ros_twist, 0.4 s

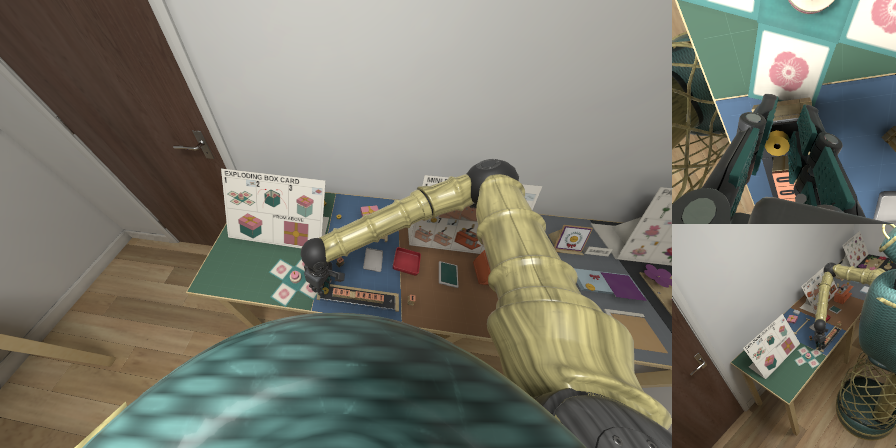R 452 62 47, 0 0 -100, 84 -55 0, 23. Base. Camera 126 1 820, 62 1 -78, 2 -100 0

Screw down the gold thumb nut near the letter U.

twist: {linear: {x: 0.017, y: -0.020, z: 0.000}, angular: {x: 0.01, y: 0.01, z: -1.30}}
gripper: {position: 0.038}
cmd_vel: {linear: {x: 0.000, y: 0.000}, angular: {z: 0.000}}
